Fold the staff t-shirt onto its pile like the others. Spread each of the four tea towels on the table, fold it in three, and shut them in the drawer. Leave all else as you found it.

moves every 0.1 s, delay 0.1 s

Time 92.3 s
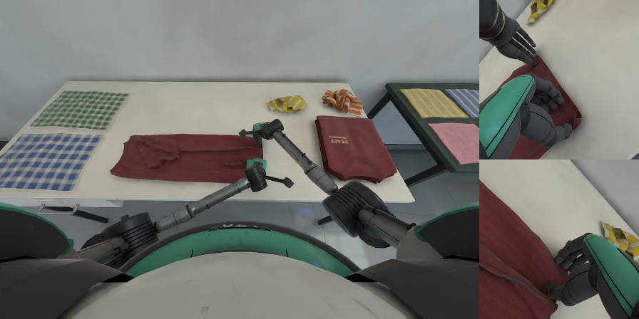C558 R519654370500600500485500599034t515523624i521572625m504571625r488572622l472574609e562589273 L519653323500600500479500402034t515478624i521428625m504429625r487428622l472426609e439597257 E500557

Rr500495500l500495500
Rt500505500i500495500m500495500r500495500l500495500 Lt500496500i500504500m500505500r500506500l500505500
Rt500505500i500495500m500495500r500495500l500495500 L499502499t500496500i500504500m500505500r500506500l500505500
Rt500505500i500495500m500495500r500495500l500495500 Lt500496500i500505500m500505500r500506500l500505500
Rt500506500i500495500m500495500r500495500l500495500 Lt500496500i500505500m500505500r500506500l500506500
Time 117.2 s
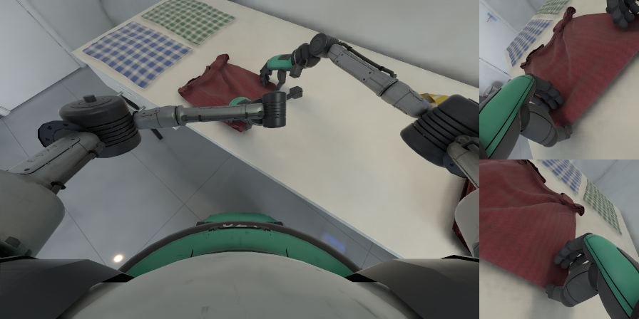C566 R527611379490599507421488560036t515521624i521572625m504572625r488573622l473575609e588555288 L500610335492599509560512421036t515478624i521428625m504428625r487427622l472425609e436560294 E500557

hold
Rm500501500 L500501500
R500502500500500500500 Lm499500500
hold
L500501500
Lm500501500
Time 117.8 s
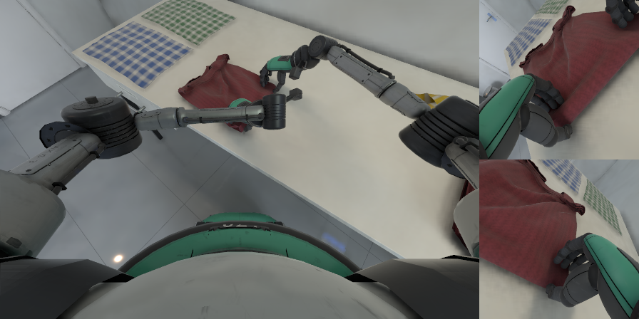C566 R527612379490599507421488560036t515521624i521572625m504572625r488573622l473575609e588556288 L501611335492599510560512421036t515479625i521427625m504427625r487427622l472425609e436561294 E500557

L500502500
Rm500501501 Li500501501
Ri499501500
hold
Ri500501501
Rt500503500i500498500m500498500r500497500l500497500 Lt500497500i500506499m500503500r500503500l501503500
Rt500505500i500495500m500495500r500495500l500495500 Lt500494500i500508499m500505500r500505500l501505500
Ri500494500m500495500l500495500 Lr500505500l500505500
Rt500505500m500495500r500495500l500495500 Lt500495500i500506500m500505500r500505500l500505500
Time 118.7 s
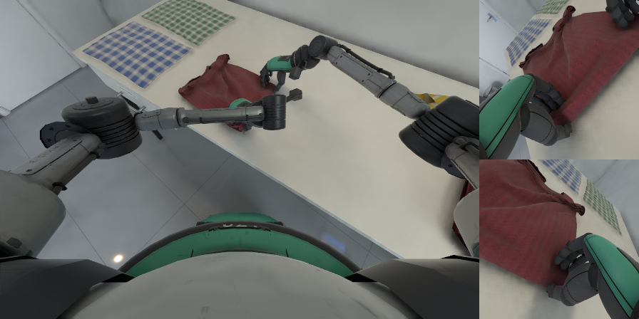C566 R527612379490599507421488560031t515524624i521569626m504569625r488569622l472571609e588556288 L501611335492599510560513421028t515475625i521432626m504431625r487432622l473430609e436561294 E500557

Rt500505500i500494500m500495500r500495500l500495500 Lt500495500i500506500m500505500r500505500l500505500
Rt500505500i500493500m500494500r500495500l500495500 Lt500495500i500507500m500505500r500505500l500505500
Rt500506500i500493500m500494500r500495500l500495500 Lt500494500i500508499m500505500r500505500l500505500
Rt500507499i500492499m500494499r500495500l500495500 Lt500494500i500509499m500506500r500505500l500505500
Rt500508499i500491499m500494499r500495500l500495500 Lt500493500i500503499m500506500r500505500l500505500
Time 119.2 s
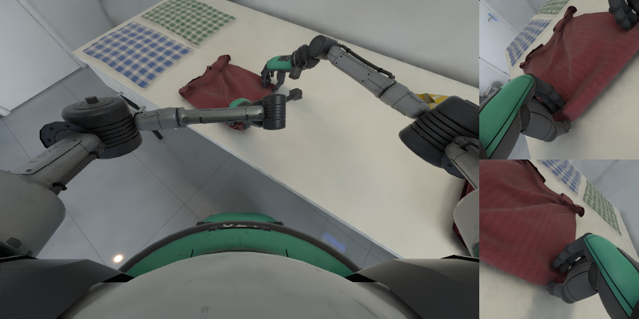C566 R527611379490599508421487560021t514526625i521562626m504563626r488561622l472563609e588556288 L501611335492599510560513421018t515470625i521438626m504436626r487439622l472438609e436561294 E500557

Rt501503499i500492499m500494499r500495500l500495500 Lt500492499m500506499r500505500l500505500
Ri500492499m500495500r500495500l500495500 Lt500491499m500507499r500505500l500506500
Ri500492499m500495500r500495500l500495500 Lt499491499m500502499r500506500l500506500
Ri500492499m500495500r500495500l500495500 Lt500496498i500502499m501502499r500502500l500503500
Ri500493499m500494500r500495500l501495500 Lt501483494i499510498m501507498r500502500
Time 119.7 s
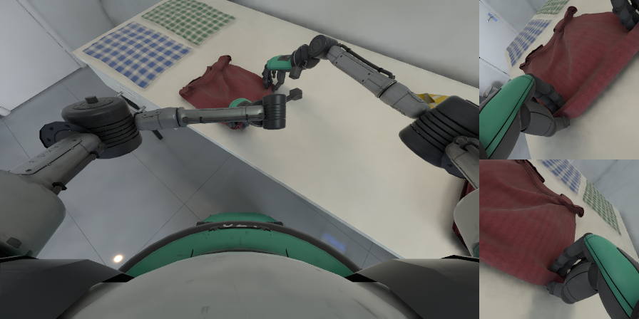C566 R527611379490599508421487560014t515526625i521554626m504556626r488554622l472555609e588556288 L501611335492599510560513421012t515465626i521437626m504438626r487446622l472446609e436561294 E500557

Ri500492498m500494500r500495500l501495500 Lt503470487i499517494m501511496l500499500
Rm500494500r500495500l500495500 Lt504463482i499521492m500513495
Rm500493499l500497500 Lt505467483
Rt501511498i499495498m500497498
Rt502525493i498488495m501494496
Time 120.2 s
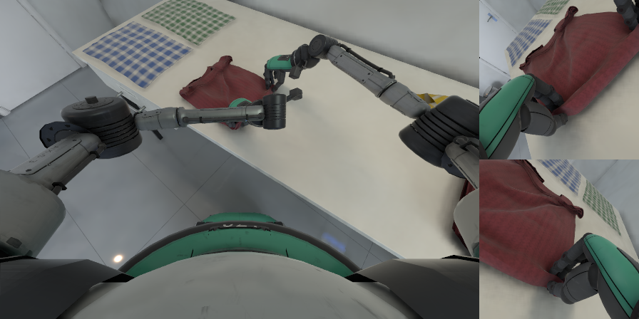C565 R527611379490599508421487560006t515528625i521548625m503550626r488547622l472549609e588556288 L501611335492599510560513421004t515459624i521440626m503440626r487445623l472445609e436561294 E500557

Rt504536486i498483492m501492495
Rt504535484i498483491m501491495
Ri499482490
Rt504534484i498482491m501493497
Rm501493497
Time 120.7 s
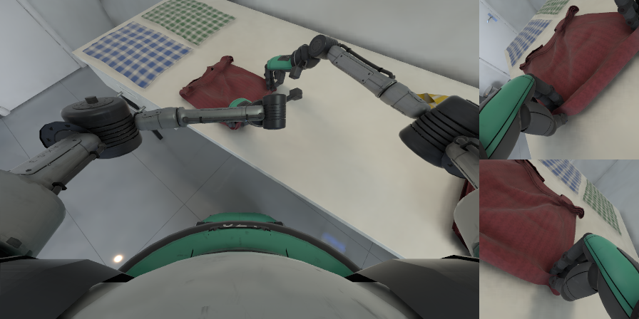C566 R527611379490599507421488560000t516535623i521547624m504546623r488547622l472549609e588556288 L501611335492599510560513421004t515459624i521440626m503440626r487445623l472445609e436561294 E500557

hold
Rt504534484m502492497
hold
Rt504534484
hold
hold
hold
hold
hold
hold
hold
hold
Rt504534484
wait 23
R501501500500500500500 L500500500500500500500
R501496500501500501500 L500496499501501501500
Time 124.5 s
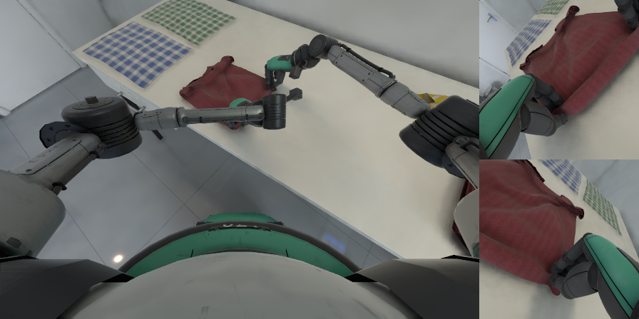C566 R527611379490599508421488560000t515536624i521548625m503544624r488547622l472549609e588556288 L501610335492599510560513421004t515459624i521440626m503440626r487445623l472445609e436561294 E500557

R502488500502500503500e508495498 L500488498502501502500
R502480501503500504500 L499479498503502502500
R502472501504500505500 L500471498505503503500e499478510
R501469500504500506500 L500468498507504504500e500463516
R500467501505501507500 L499467499508505505500e500455517
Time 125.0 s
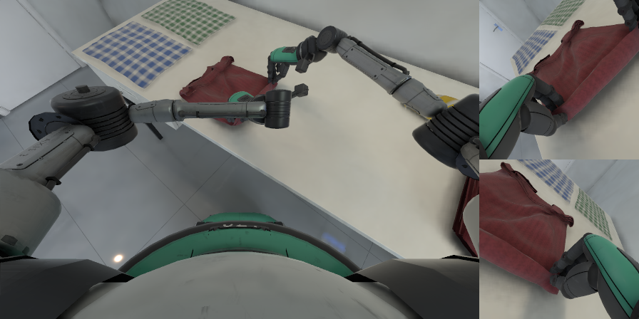C566 R527600379483598513422479559000t515537624i521548625m503545624r488547622l472549609e593553286 L500599335488598518556522420003t515458624i521440626m503440626r487445623l472445609e436552298 E500557

R500468502506501508500 L497467501508506505500e499457513
R498468504506501509500 L495467503508506505500e497462509
R496469504506500508500 L494468504508507505500e496467505
R495472504506500507500 L494471505508506505500e496469503
R496475504505501507500 L495475506507505505500e497469502
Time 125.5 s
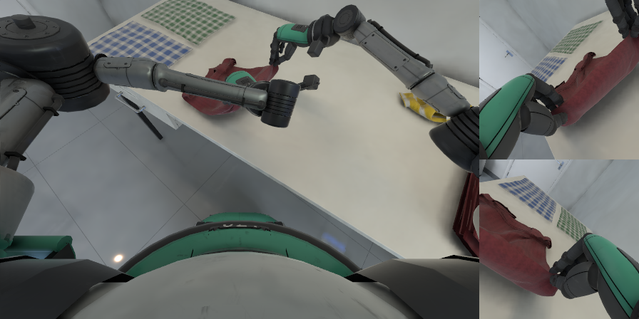C566 R526586381472593522426464557000t515537624i522548625m503544624r488547622l472549609e596552284 L498585336483593532545536418003t515458623i521439626m503440626r487445623l472445609e434536302 E500557

R497483503504501505500 L496482504505504503500e498474501
R498489502502500503500 L497489503503503502500e498482501
R499495501501500501500 Le499492500
L499498501
L500498500
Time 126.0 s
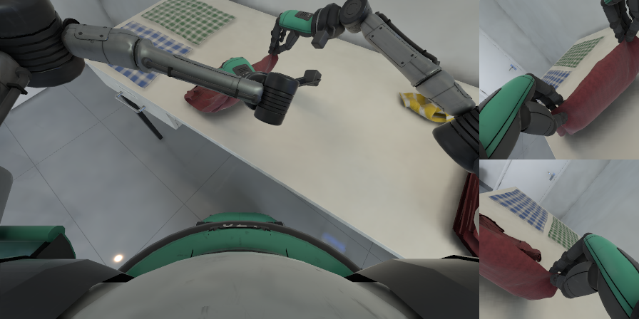C566 R525579383466590527429457556000t515539624i522549625m503545625r488547622l472549609e597551283 L496578338481590539539543419003t516458623i521439626m503440626r487445623l472445609e433525302 E500557

hold
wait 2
R499500500
R499500500
hold
hold
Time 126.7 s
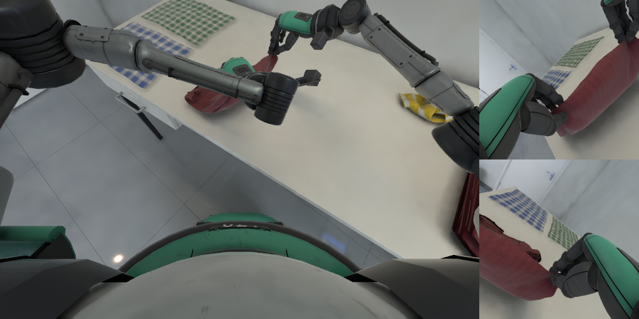C566 R524579383466590527429457556000t515539623i522549625m503546625r488547622l472549609e597552284 L496578338481590539539543419003t516458623i521439626m503440626r487445623l472445609e433525302 E500557

hold
R500497500501500501500 L499496500501500500500e501494500
R500493501501500502500 L499492501502501501500e501488500
R500486502502501503500 L498486502503501501500e502479499
R499479502503501504500 L498480503504502502500e501472498
R499474502504501504500 L496474503506502502500e501465496
R499472502505501505500 L496471503507503503500e502460493
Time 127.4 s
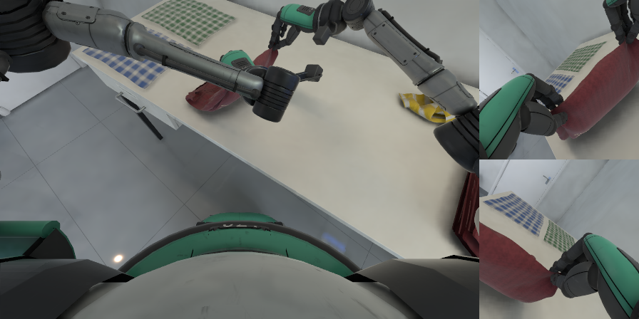C566 R524574384463588530432453555000t515539623i522549625m503546625r488547622l472549609e598551283 L496573340480588543537547420003t516458623i521439626m503440626r487445623l472445609e433518302 E500557

R499469502505502506500 L495469504507503503500e500462492
R499468501505502506500 L495469504507503503500e500463489
R499472499504501505500 L493472503506502503500e497469489
R500468501505501506500 L494467505507503503500e497466486
R500470499505501506500 L493470504506503503500e496471486
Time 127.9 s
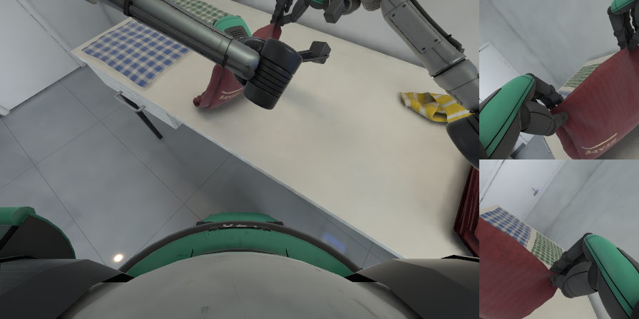C566 R523557385455581538438441552000t515539623i522549625m503546625r488547622l472549609e600548282 L493556342478581555530559425003t516457623i521439626m503440626r487445623l472445609e433496296 E500557

R500472498505502505500 L494470503507503503500e491478488
R500469498505504505500 L493469503507504502500e488483488
R500469498505505505500 L492469503507505502500e484484487
R500468496505505505500 L491468503507505502500e483485486
R500468494505505505500 L491468502507505502500e482487486
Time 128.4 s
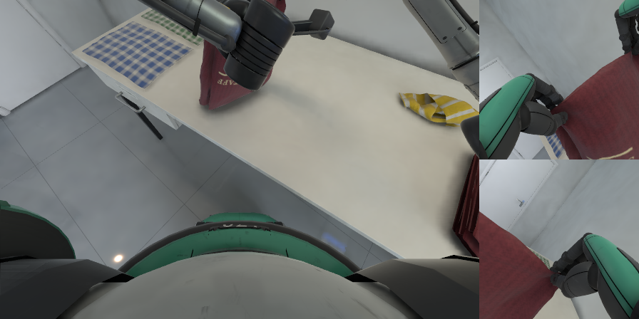C566 R523542384451573548447431550000t515539623i522549625m503545625r488547622l472549609e603545281 L489541345479573565522569431003t516457623i521439626m503440626r487445623l472445609e427486289 E500557

R500470493505505505500 L492469502507505502500e481488486
R501471492505505505500 L491470502507505501500e481489485
R501473492505505505500 L490473502507505501500e480490484
R500475490505506505500 L489474502507506501500e478494484
R499477486504507504500 L487476501506507502500e470501485
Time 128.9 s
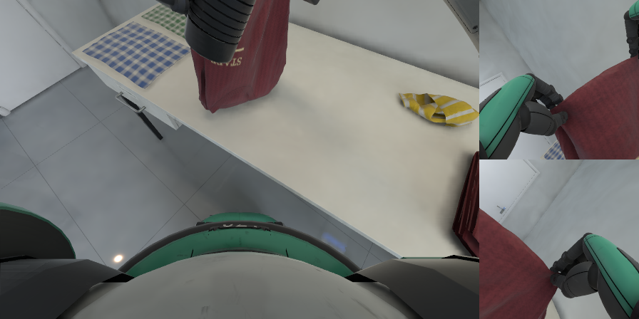C566 R524528382449565557457424548000t515539623i522549625m503545625r488547622l472549609e606542279 L485527346483565574515576437002t516457623i521438626m503440626r487445623l472445609e419482283 E500557

R498478481504509503500 L484477501505509501500
R497479476504510502500 L481479499504510500500
R497480472504511502500 L480480498504510500500
R498481470503511502500 L482482498504511500500
R498485470503511502500 L484485500504511500500
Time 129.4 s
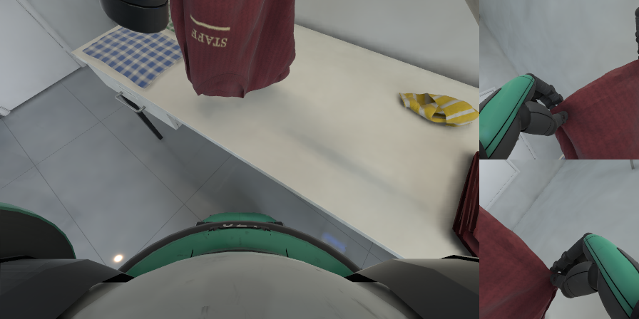C566 R523516370457557570470418549000t515539623i522549625m503545625r488547622l472549609e609547275 L477514347496557582503582443002t517457623i521438626m503440626r487445623l472445609e397485270 E500557

R499489472503511502500 L488489501504511500500e467526482
R499492474502512501500 L491491503503512500500i499522491
R500493475501512500500 L493493504501512500500
R500493476500513500500 L494494505500513500500
R501496478500512500500 L497495504500512499500
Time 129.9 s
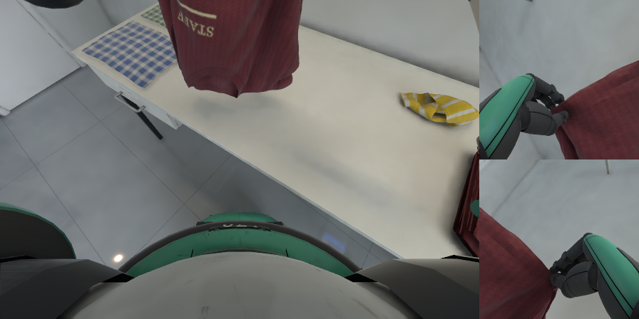C566 R523510358470554579480416550000t515539623i522549625m503545625r488547622l472549609e607551274 L472509347511554583492584447002t518457623i524439626m503440626r487445623l472445609e386494262 E500557

R501497482500510500500 L498497505500510499500
R501499488500507500500 L499498504500507500500
R501499493500505500500t504531484 L500500502500505500500
R500500496
L500499500
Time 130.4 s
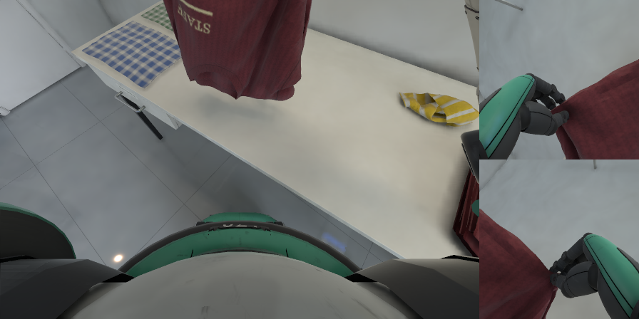C566 R524509350483554582489416553000t515539623i522549625m503545625r488547622l472549609e604552277 L472508349524554580484584448002t519457623i525439626m503440626r487445623l472445609e380501258 E500557

hold
hold
hold
hold
hold
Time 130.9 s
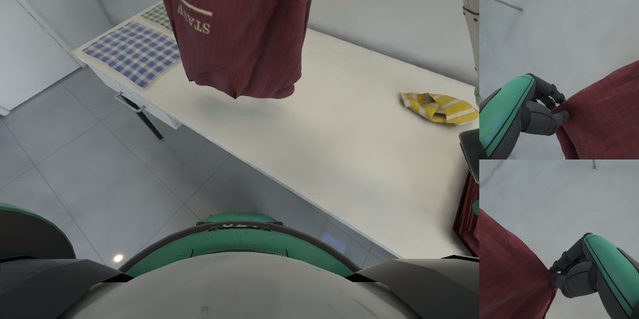C566 R524509350483554582489416553000t515539623i522549625m503545625r488547622l472549609e604552277 L472508349524554580484584448002t519457623i525439626m503440626r487445623l472445609e380501258 E500557

B499498499
B496495496
B492491493
B489487490
B486483487
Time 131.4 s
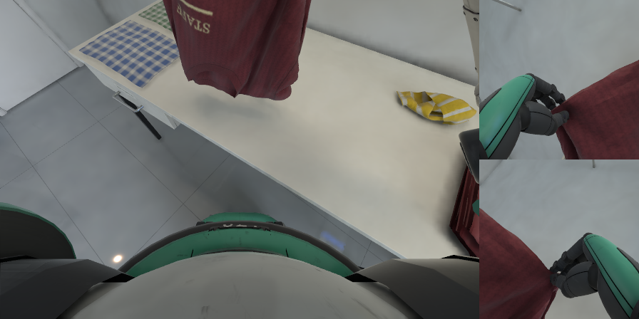C566 R524509350483554582489416553000t515539623i522549625m503545625r488547622l472549609e604552276 L472508349524554580484584448002t519457623i525439626m503440626r487445623l472445609e381500257 E500557

B483479485
B479476482
B476473480
L501499498 B474470477
B472466475
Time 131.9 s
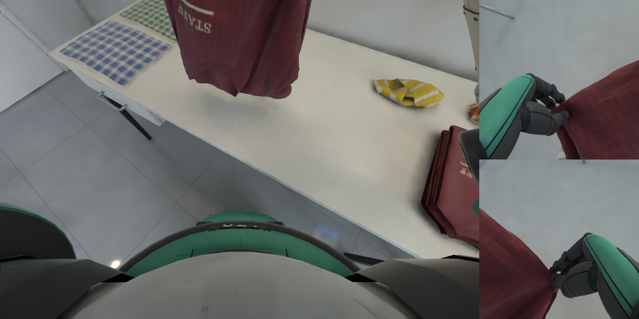C566 R524509350483554582489416553000t516539623i522550625m503545625r488547622l472549609e606552274 L472508349524554580484584448002t519457623i525439626m503440626r487445623l472445609e383500257 E500557

B469464472
B467462470
B465460469
B464458468
B462456467
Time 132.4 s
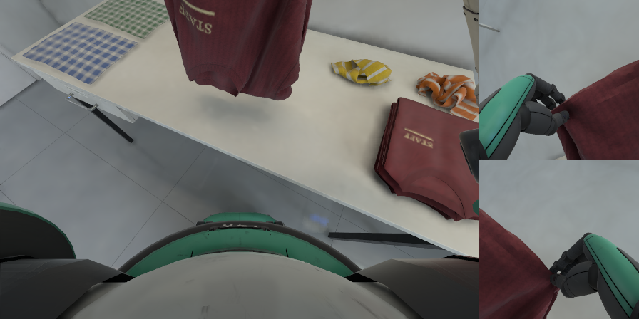C566 R524509350483554582489416553000t516539623i522550625m503545625r488547622l472549609e607552274 L472508349524554580484584448002t519457623i525439626m503440626r487445623l472445609e383501257 E500557

R501499499 B461455466
B460454465
B460454465
B460454465
B460454465
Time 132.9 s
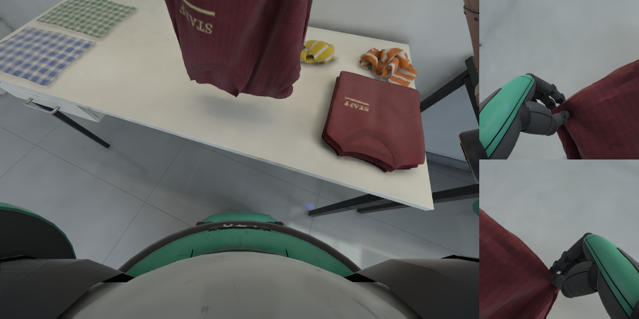C566 R524509350483554582489416553000t516539623i522550626m503545625r488547622l472549609e607552274 L472508349524554580484584448002t519457623i525439626m503440626r487445623l472445609e383501257 E500557

B460454465
B460455465
B461456466
B463458467
B465459469
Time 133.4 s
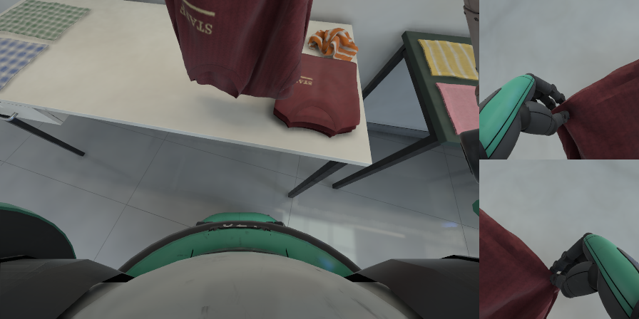C566 R524509350482554582489416553000t516539623i522550626m503545625r488547622l472549609e606552274 L472508349524554580484584448002t519457623i525439626m503440626r487446623l472445609e383501257 E500557

B467461471
B469463473
B471466474
B473469476
B476472479
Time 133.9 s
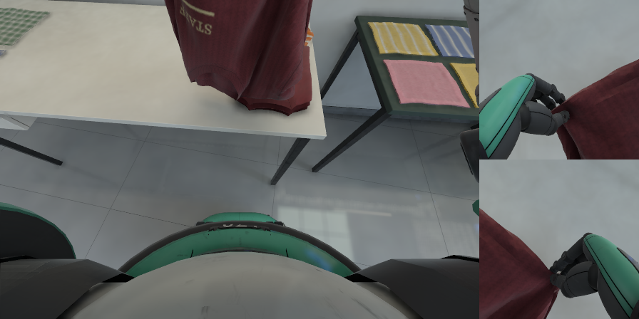C566 R524509350482554582489416553000t516539623i522550626m503545625r488547622l472549609e605552275 L472508349524554581484584448002t520457623i525439626m503440626r487446623l472445609e382501257 E500557

B479475481
B482479484
B485482486
B488486490
B491490492
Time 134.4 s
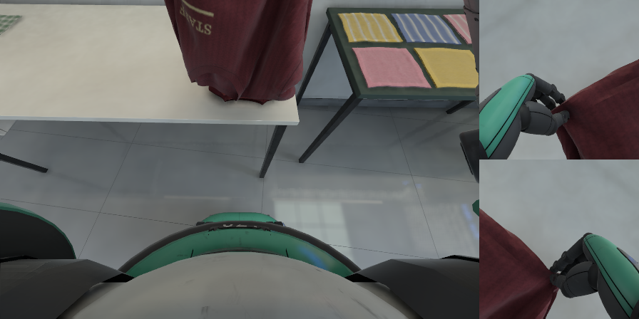C566 R524509350482554582489416553000t516539623i522550626m503545625r488547622l472549609e604552276 L472508349524554581484584448002t520457623i525439626m503441626r487446623l472445609e381501258 E500557

B495494495
hold
hold
hold
hold
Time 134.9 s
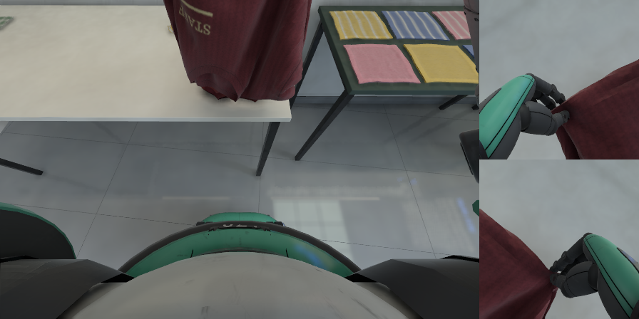C566 R524509350483554582489416553000t516539623i522550626m503545625r488547622l472549609e604552277 L472508349524554580484584448002t520457623i525439626m503441626r487446623l472445609e380501258 E500557

hold
hold
hold
hold
E500498
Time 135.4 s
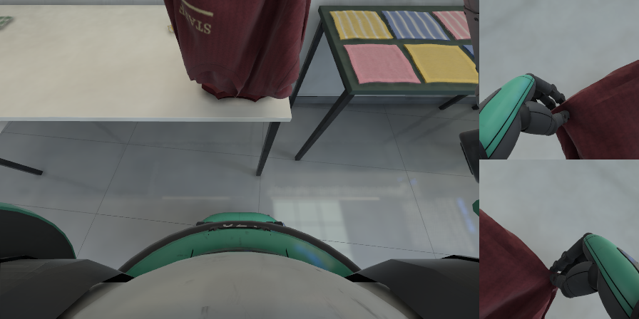C566 R524509350483554582489416553000t516539623i522550626m503545625r488547622l472549609e604552277 L472508349524554581484584448002t520457623i525439626m503441626r487446623l472445609e380501258 E500557

E500483
E500455
E500425
E500408
E500412
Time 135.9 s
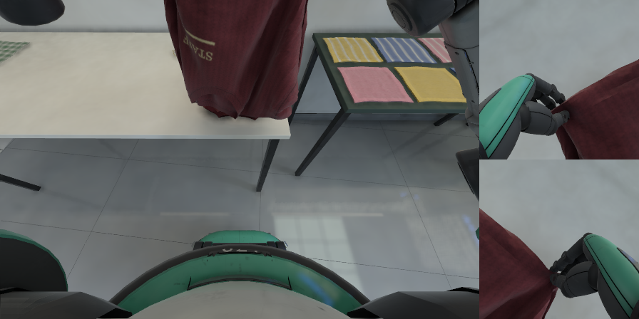C558 R524512347483554582489416553000t516539623i522550626m503545625r488547622l472549609e604554275 L472510347524554581484584448002t520457623i525439626m503441626r487446623l472445609e380503255 E500550

E500438
hold
hold
hold
hold
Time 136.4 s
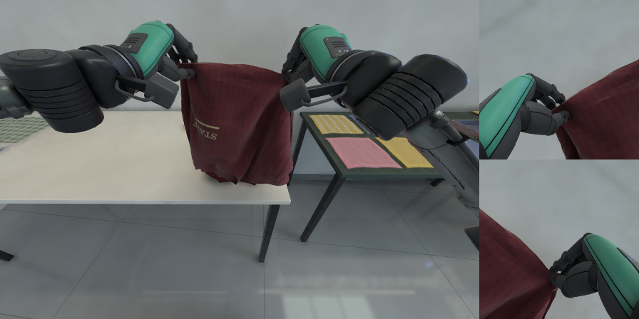C540 R524518343482554582489416553000t516539623i522550626m503545625r488547622l472549609e604561270 L472517342524554581484584448002t520457623i525439626m503441626r487446623l472445609e380509250 E500532

hold
hold
hold
hold
hold
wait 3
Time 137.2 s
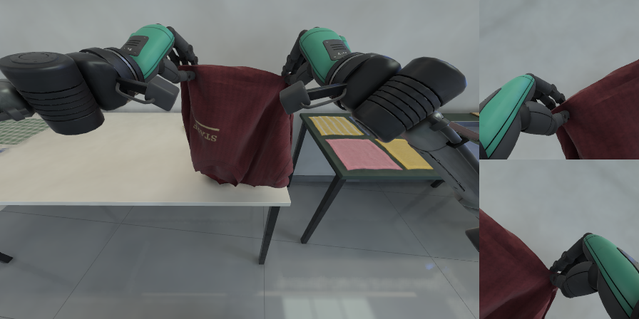C540 R524518343482554582489416553000t516539623i522550626m503545625r488547622l472549609e604561270 L472517342524554581484584448002t520457623i525439626m503441626r487446623l472445609e380509250 E500531

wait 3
R500498500
R500496500
R499492499 L500500500
R499490499 L500501500
R499488499 L500502499
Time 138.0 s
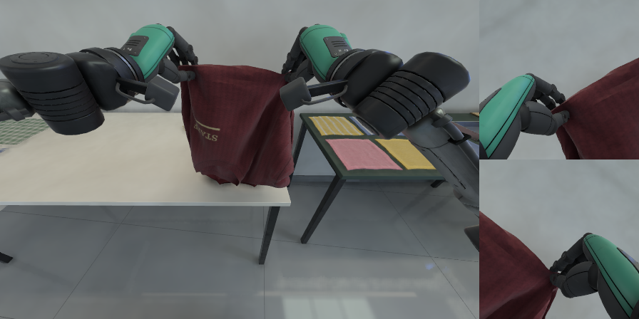C540 R524516343482554582489416553000t516539623i522550626m503545625r488547622l472549609e603560272 L472517342524554581484584448002t520457623i525439626m503441626r487446623l472445609e380510251 E500531

R499487500
R498487500 L500501499
R498488500 L500501500
R499492499
R500494499
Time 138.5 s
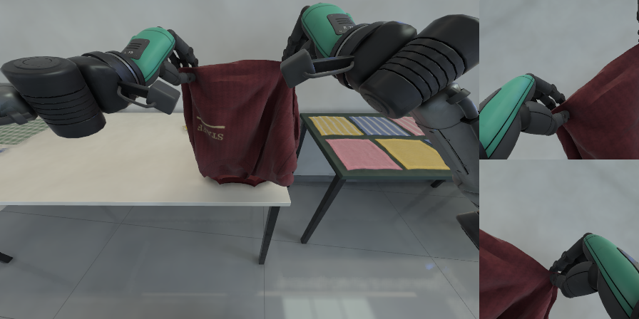C540 R523511343482554582489416553000t516539623i522550626m503545625r488547622l472549609e601558275 L472518342524554581484584448002t520457623i525439626m503441626r487446623l472445609e380510251 E500531

hold
hold
hold
B500502500
B501508500
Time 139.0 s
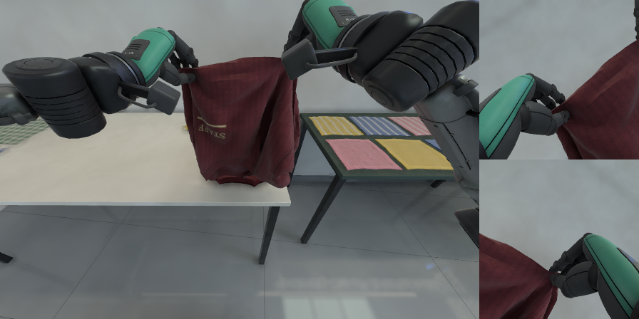C540 R523509343482554582489416553000t516539623i522550626m503545625r488547622l472549609e600557275 L472518342524554581484584448002t520457623i525439626m503441626r487446623l472445609e380510251 E500531

B501518499
B502528499
L494501500 B502538499
B503546499
R497499500 B504553499
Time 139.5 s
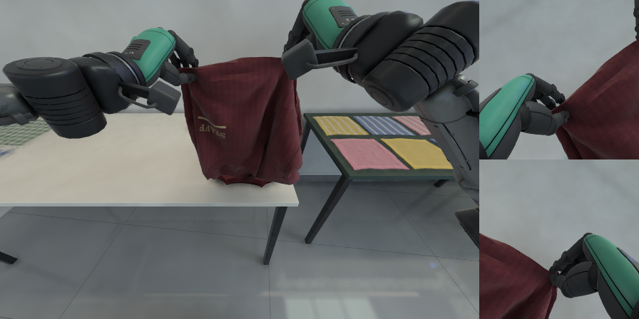C540 R523509343482554582489416553000t516539623i522550626m503545625r488547622l472549609e597557275 L472518342524554581484584448002t520457623i525439626m503441626r487446623l472445609e377510251 E500531

B505559499
B505563498
B504565498
B504565498
B504564499
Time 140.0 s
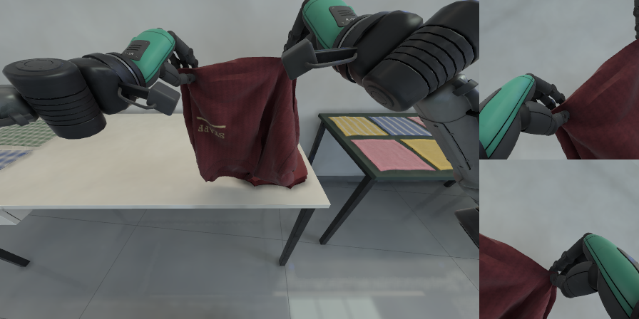C540 R523509343482554582489416553000t516539623i522550626m503545625r488547622l472549609e597557275 L472518342524554580484584448002t520457623i525439626m503441626r487446623l472445609e377510251 E500531

B505561498
B504557499
B504551499
B503543499
B502534499
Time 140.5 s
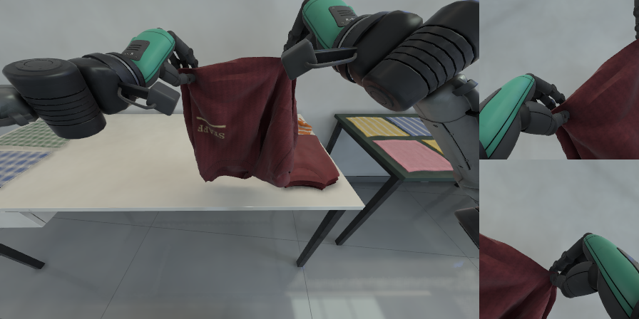C540 R523509343483554582489416553000t516539623i522550626m503545625r488547622l472549609e601557275 L472518342524554580484584448002t520457623i525439626m503441626r487446623l472445609e381510250 E500531

B501525499
B501515499
B502506500
B504506500
B509514500
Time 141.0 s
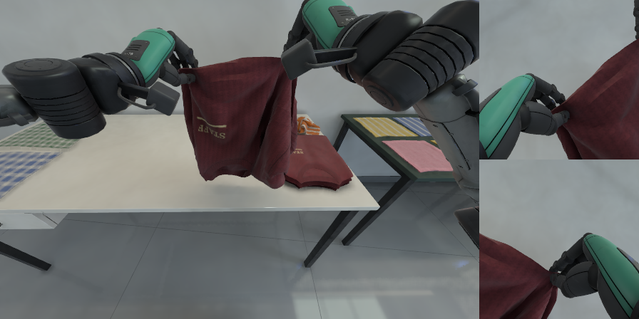C540 R523509343483554582489416553000t516539623i522550626m503545625r488547622l472549609e601557276 L472518342524554581484584448002t520457623i525439626m503441626r487446623l472445609e380510251 E500531

B515525500
L493501502 B520534500
B525542500
B529548500
B533553500
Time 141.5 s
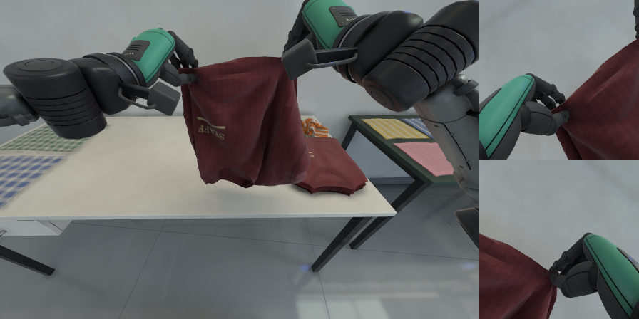C540 R523509343482554582489416553000t516539623i522550626m503545625r488547622l472549609e598557277 L472518342524554581484584448002t520457623i525439626m503441626r487446623l472445609e378510253 E500531

B535557500
B537560500
B537562500
B537562500
B537560500
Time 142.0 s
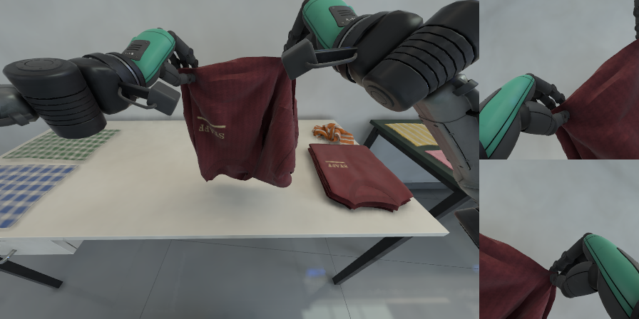C540 R523509343482554582489416553000t516539623i522550626m503545625r488547622l472549609e597557277 L472518342524554580484584448002t520457623i525439626m503441626r487446623l472445609e377510252 E500531

B535557500
B532553500
B528547500
B525540500
B520532500
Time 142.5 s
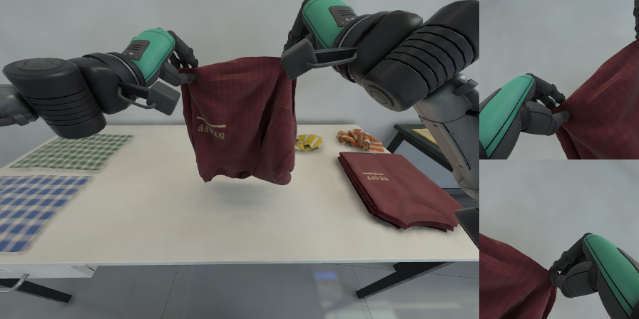C540 R523509343483554582489416553000t516539623i522550626m503545625r488547622l472549609e599557276 L472518342524554580484584448002t520457623i525439626m503441626r487446623l472445609e379510251 E500531

B515524500
B509515500
hold
hold
hold
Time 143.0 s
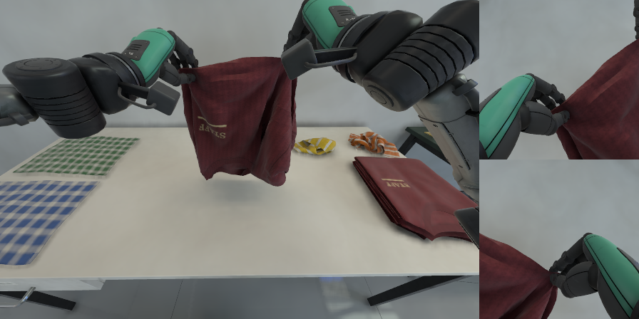C540 R523509343483554582489416553000t516539623i522550626m503545625r488547622l472549609e601557275 L472518342524554580484584448002t520457623i525439626m503441626r487446623l472445609e381510250 E500531

hold
hold
hold
hold
hold
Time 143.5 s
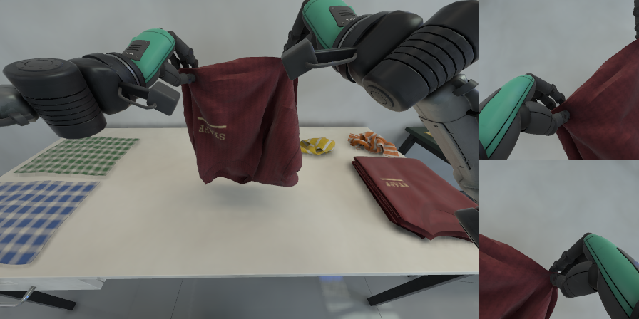C540 R523509343482554582489416553000t516539623i522550626m503545625r488547622l472549609e601557275 L472518342524554580484584448002t520457623i525439626m503441626r487446623l472445609e380510251 E500531

hold
R500500504 L500500504
R500500510 L500500510
R500500520 L500500520
R500499528499500500500 L501499528499499500500
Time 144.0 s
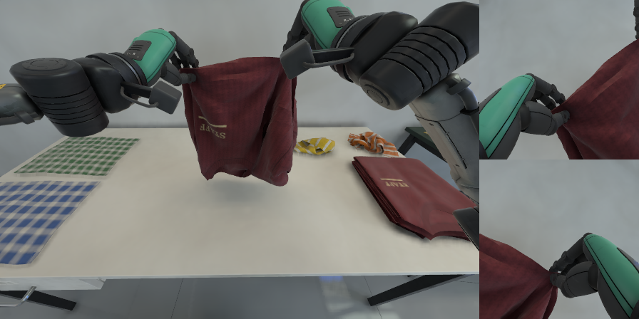C540 R523510345482554582489416553000t516539623i522550626m503545625r488547622l472549609e600557276 L472518345524554580484584448002t520457623i525439626m503441626r487446623l472445609e381510253 E500531

R501499536 L501500536e514491518
R500500540499500500500 L501501541499499500500e516491520
R500501542 L500501543499499501500e518493522
R500500542499501500500 L500501543e518495522
R501500542 L500501542499499500500
